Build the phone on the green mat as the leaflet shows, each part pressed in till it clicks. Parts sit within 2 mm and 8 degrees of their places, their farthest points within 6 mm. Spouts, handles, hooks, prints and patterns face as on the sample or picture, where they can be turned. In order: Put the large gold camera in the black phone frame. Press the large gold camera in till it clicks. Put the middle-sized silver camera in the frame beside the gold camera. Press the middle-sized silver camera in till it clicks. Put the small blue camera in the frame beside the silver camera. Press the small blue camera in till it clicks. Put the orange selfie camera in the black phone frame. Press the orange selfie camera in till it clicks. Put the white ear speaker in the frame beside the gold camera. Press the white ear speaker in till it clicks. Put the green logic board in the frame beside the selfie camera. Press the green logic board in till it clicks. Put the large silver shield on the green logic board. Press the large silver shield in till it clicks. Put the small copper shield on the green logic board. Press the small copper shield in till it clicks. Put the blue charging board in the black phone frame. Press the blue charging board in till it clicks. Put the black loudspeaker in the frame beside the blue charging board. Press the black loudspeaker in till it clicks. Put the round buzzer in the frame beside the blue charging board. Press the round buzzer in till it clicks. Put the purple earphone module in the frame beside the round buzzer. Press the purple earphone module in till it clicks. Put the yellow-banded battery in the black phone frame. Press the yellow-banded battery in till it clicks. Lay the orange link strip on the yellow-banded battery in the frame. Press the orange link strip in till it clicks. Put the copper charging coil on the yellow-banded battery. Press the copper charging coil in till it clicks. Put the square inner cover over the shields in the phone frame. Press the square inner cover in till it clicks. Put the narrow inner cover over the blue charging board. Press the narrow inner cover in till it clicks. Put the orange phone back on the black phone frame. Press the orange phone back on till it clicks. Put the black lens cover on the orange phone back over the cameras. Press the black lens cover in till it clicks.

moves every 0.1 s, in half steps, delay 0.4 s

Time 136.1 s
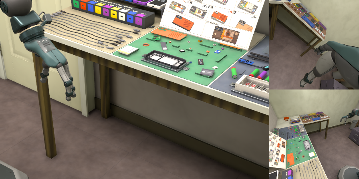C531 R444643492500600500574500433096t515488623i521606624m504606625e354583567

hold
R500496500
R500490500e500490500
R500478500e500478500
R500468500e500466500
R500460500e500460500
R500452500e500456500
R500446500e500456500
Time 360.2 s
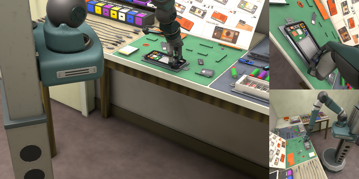C531 R534689610504595470546526585004t518532607i519559608m507544569e497550577

R505480505506508499500
R510480510512514498500t499494500i499506500
R514484510516522497500
R515488506520526497500t499494500
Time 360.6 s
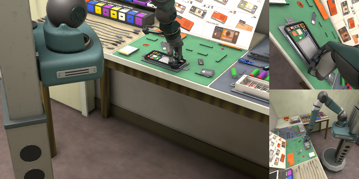C531 R534688610504595470546526585004t518533607i518561608m507543573e497549577

R515488504522526496500t499494500i499505500
R513490504522526496500t499494500i499505500
R513490502524526496500t499493500i499507500
R512492500524526496500
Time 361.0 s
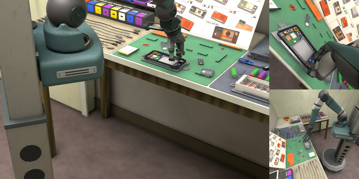C531 R536685612502597476554519582010t517529607i517566608m506543574e496547575

R512492500524526498500t499494501i499507500
R512492500524526498500t499495501
R510492498526524498500t499493504i499507505
R510492498526524498500t499496503i499504504
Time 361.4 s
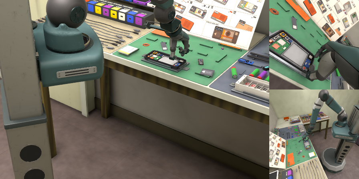C531 R539683613502600491569505572021t516522607i517572608m506543574e496546574

R508494497526522498500t500493510i500504509
R508496499526522500500t500495508i500504507
R508502501524520500500t500492511i500509512
R507506503522516498500t500494508i500507508
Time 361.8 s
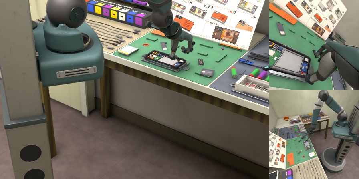C531 R541681614504600509581492558031t515515608i515580609m506543574e497547573

R504504501514510500500t501496505
Rt502499502
Rt502498500
R500500500t501498500
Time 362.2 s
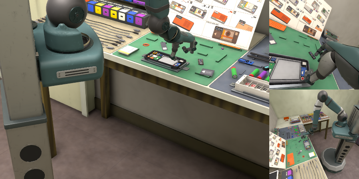C531 R543680615507596526589482542044t515507619i515588621m506543574e500549573

R500502500t498499500
R500508500
R502516500
R502520502
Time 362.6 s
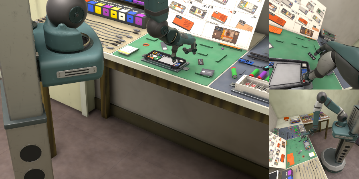C531 R544680615509594532591480537049t517503625i515592625m506543574e501551574

R500520500
R498520498
R500526500
R502526500
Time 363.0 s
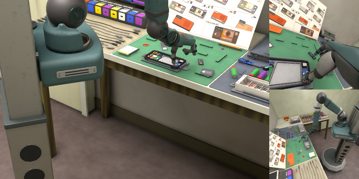C531 R544682615508595532591480537051t515502625i515592625m506543574e502552575

Rt501499500
hold
Rt502497500
R504522497503500493500
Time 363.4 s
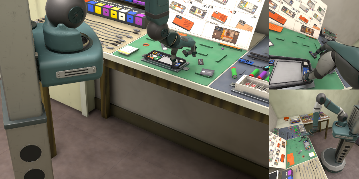C531 R544683615508595531591481537050t514503624i515592625m506543574e502553575

R504506497
R506488499t502499499i500496496
R513476504505502495500t503507493i501488483
R520472509508506499500t501513484i501488483
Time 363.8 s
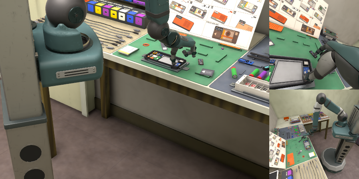C531 R543683615506595530591482537049t514504624i515592625m506543574e502553575

R529484517511510502500t500511484i501490488
R541496527511512506500t500509489i501490496
R546500533512512508500t500510496i501489500
R546500533514514508500t501513499i501488500
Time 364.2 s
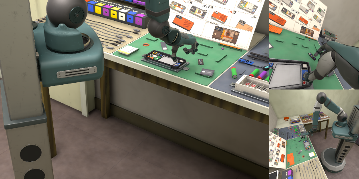C531 R545680616508594532591480536039t517508620i516581615m506543574e501552574

R546500533514514508500i501495500
R546500533514512508500i501494500
R547500535514512508500t501504500
R546500533514514508500t499496499i500497499
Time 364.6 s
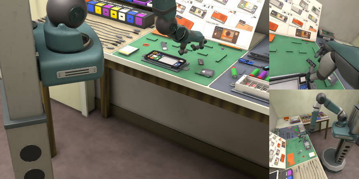C531 R553679622507592539595482527019t517522607i517568608m506543574e502553575

R546500533515514507500t500503497i501491496m500500498
R546502533514514508500t500502500i500499500m500500501
R546500533514512508500i500501501
R546500533514512508500t500500501i499502501m500501501
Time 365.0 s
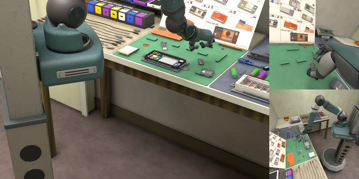C531 R563679630505588547598486516007t518531607i518562608m506543574e505557576

R546500533515512507500t500501500i500502500
R546502533514512508500i500501500
R548504532514512508500
R546510533511510506500
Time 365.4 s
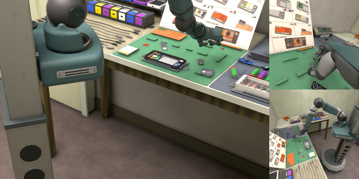C531 R572679637505583555599490506005t517532606i518560608m506543574e507562578

R541524527511508504500
R534534523509508505500
R523540514
R511536506502502502500
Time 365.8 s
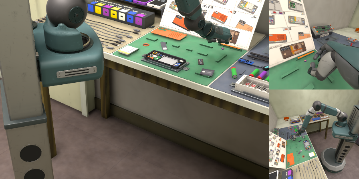C531 R582680645505578563600496496004t517533606i518561608m506544574e510568580

R504522501
hold
hold
hold
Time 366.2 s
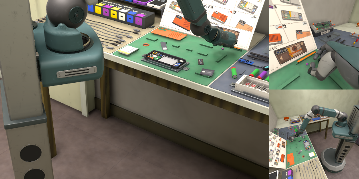C531 R588687649506575566600499492004t517533606i518561608m506544574e513579582

hold
hold
hold
R502500500
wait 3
R502508524500498500500
R503518544500494500500
R500524536
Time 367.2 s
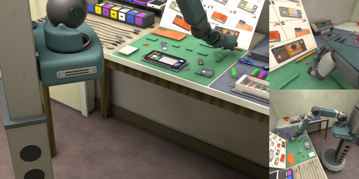C531 R589688649506575566600499492004t517533606i518561608m506544574e514581582

R500520514
hold
R500504498
hold
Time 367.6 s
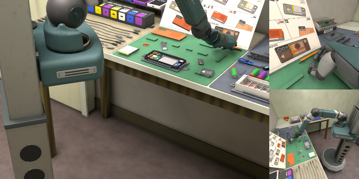C531 R589691655504575566600499494004t517533606i518561608m506544574e514585584

hold
Rt500505500i500495500
hold
Ri500495500
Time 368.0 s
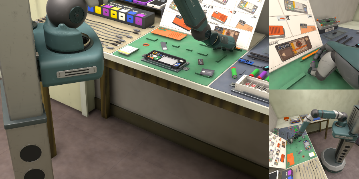C531 R589693656504575566600499494004t517533606i518561608m506544574e514588585

Ri500495500
Ri501495500
Rt500497500i500499500
Rt500500498i500498498m500500499
Rt501501498i501498497m500500497
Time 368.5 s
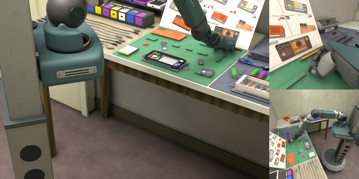C531 R589693656504575566600499494000t517537606i519556608m506544574e514588585

Rt501504498i501496498
Rm500500497
Rt500504499m500500497
Rm500500497
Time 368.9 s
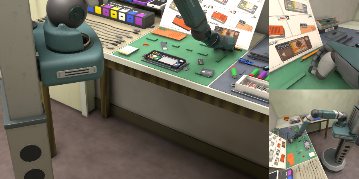C531 R589693656504575566600499494000t517536606i519554608m506544574e514588585

Rm500500497
R499500496m500500497
R488496490m500500497
R479492483
